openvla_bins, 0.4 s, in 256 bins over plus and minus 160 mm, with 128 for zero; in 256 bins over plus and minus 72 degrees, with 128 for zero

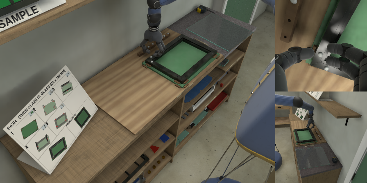R 92 -237 1677, 0 69 72, 93 27 -26, 24, tips 0 -26 161, 15 21 160, -15 21 160. Base. Camera 1124, 0 -69 -73

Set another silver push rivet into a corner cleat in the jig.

114 84 178 128 128 128 35 128 128 127 128 128 128 128 128 128 128 128 128
